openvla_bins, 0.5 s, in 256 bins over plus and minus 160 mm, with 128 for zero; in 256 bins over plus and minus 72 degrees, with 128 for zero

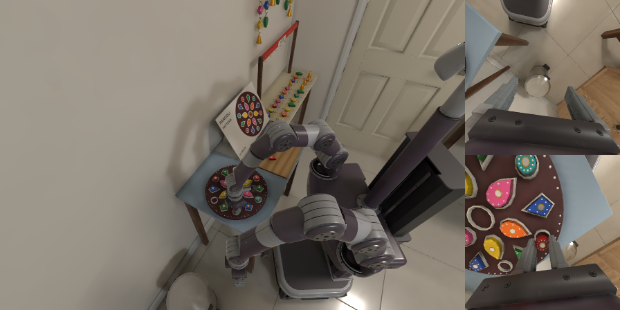R 16 257 1061, 4 66 75, 49 64 -59, 27. L 26 422 817, 5 65 76, 2 76 -65, 94. Base. Camera 1030, -5 -65 -76

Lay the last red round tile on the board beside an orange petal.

129 136 138 129 128 128 0 128 128 128 128 128 128 255 128 128 128
